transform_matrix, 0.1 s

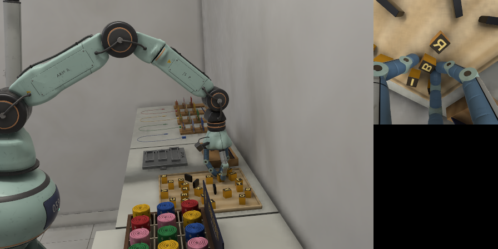R 582 83 829, 1 0 -100, -20 98 0, 20, tips 0 -37 146, 8 4 147, -8 4 147. Base. Camera 404 -1138 1326, 6 96 -25, 99 -8 -6
matrix: -0.980 -0.201 0.006 0.582 -0.201 0.980 0.002 0.083 -0.006 0.001 -1.000 0.829; gripper: 0.020; thumb: 0.000 -0.037 0.146; index: 0.008 0.004 0.147; middle: -0.008 0.004 0.147
base: 0.000 0.000 0.000

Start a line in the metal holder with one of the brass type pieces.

matrix: -0.980 -0.201 0.007 0.582 -0.201 0.980 0.002 0.083 -0.007 0.001 -1.000 0.830; gripper: 0.018; thumb: 0.000 -0.032 0.146
